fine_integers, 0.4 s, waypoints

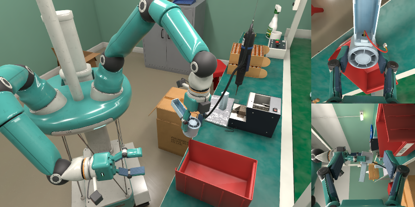R 581 186 201, 21 98 0, 0 0 -100, 76. L 495 396 203, -3 -7 -100, -14 99 -6, 53. Camera 950 140 696, -76 22 -61, 31 95 -5
58076,18640,20132,-15647,1642,-1652,7587,49465,39642,20341,2097,-30937,973,5282

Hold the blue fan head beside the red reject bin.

58318,19743,20146,-15644,1647,-1662,7585,53527,35901,20759,-6895,-30696,1483,4349
